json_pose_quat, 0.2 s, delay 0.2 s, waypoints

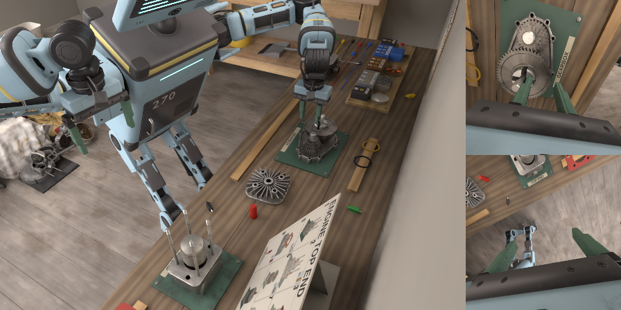R 318 -343 345, 0 0 -100, 0 -100 0, 110. L 460 285 109, 0 0 -100, -98 -22 0, 43. Base. Camera 943 -574 800, -53 52 -67, 73 68 -5
{"right": {"position": [0.318, -0.343, 0.345], "rotation": [0.000, -1.000, 0.000, -0.001], "gripper": 0.110}, "left": {"position": [0.460, 0.285, 0.109], "rotation": [0.001, -0.781, 0.625, 0.002], "gripper": 0.043}, "base": [0.000, 0.000, 0.000]}

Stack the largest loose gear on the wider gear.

{"right": {"position": [0.319, -0.343, 0.344], "rotation": [0.000, -1.000, 0.000, 0.000]}, "left": {"position": [0.460, 0.285, 0.106], "rotation": [-0.001, -0.780, 0.625, 0.005], "gripper": 0.038}}
